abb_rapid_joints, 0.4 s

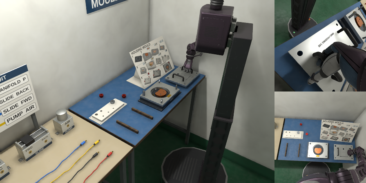R joints -11 46 -4 53 78 -61 -125, 208 -472 38, -2 -34 -94, 6 94 -34, 26, tips 12 -7 104, 17 31 92, 5 33 90, -8 33 89, -21 40 88. Torso joints 934. Base. Camera -57 1339 1070, 31 -76 -57, -93 -37 0
MoveAbsJ [-11.1,46.2,-4.4,53.3,77.7,-61.5,-124.9], vmax, fine, tool0;
g_MoveTo 25.8;
Set_thumb [12.3,-6.6,104.3];
Set_index [16.8,30.9,92.2];
Set_middle [4.6,32.6,90.1];
Set_ring [-8.4,33.0,89.1];
Set_little [-20.5,40.1,87.5];
Set_torso [934.3];
Set_base [0.0,0.0,0.0];

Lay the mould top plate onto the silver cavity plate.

MoveAbsJ [-8.5,46.6,-4.8,48.7,78.4,-62.8,-130.9], vmax, fine, tool0;
g_MoveTo 25.7;
Set_thumb [12.7,-6.3,104.8];
Set_index [16.9,31.5,92.9];
Set_middle [4.7,32.4,91.0];
Set_ring [-8.3,32.7,88.9];
Set_little [-20.1,40.0,87.4];
Set_base [0.0,0.2,0.0];
